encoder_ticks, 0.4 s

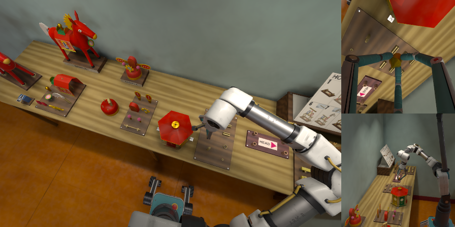R joints 136 42 -104 111 -79 87 -117, 542 -117 196, 24 -5 -97, 97 6 24, 22, tips 0 -20 199, 11 6 198, -18 10 199. Torso joints 176. Base. Camera 246 6 935, 40 10 -91, 23 -97 -1
3592,2524,870,3308,1145,3039,719,22,0,-20,199,11,6,198,-18,10,199,176,0,0,2048

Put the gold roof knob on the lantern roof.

3581,2264,893,3095,1257,3166,586,8,0,-13,197,3,3,195,-8,4,196,175,0,0,2048
